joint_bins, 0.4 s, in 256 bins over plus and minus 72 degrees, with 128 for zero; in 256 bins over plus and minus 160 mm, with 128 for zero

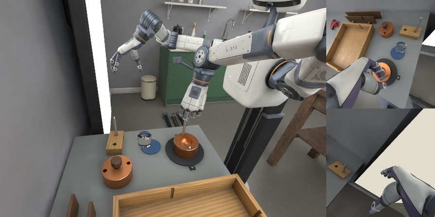R joints 92 30 -71 91 -120 91 -124, 636 -104 272, 0 0 -100, 100 0 0, 96, tips 15 -12 123, 21 106 124, 4 106 125, -13 107 122, -28 104 102. L joints 132 36 -126 127 100 -69 134, 419 123 174, -19 -39 -90, -58 -70 42, 18, tips 15 -30 125, 24 -63 125, 6 -63 126, -10 -40 66, -21 -39 59. Torso joints 677. Camera 656 618 529, -22 -81 -54, -97 22 7

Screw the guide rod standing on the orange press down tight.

128 128 128 128 128 128 128 255 128 128 128 128 128 128 128 128 128 128 128 128 128 128 128 128 128 128 128 128 128 128 26 128 123 129 127 131 129 128 133 128 128 128 128 128 128 128 128
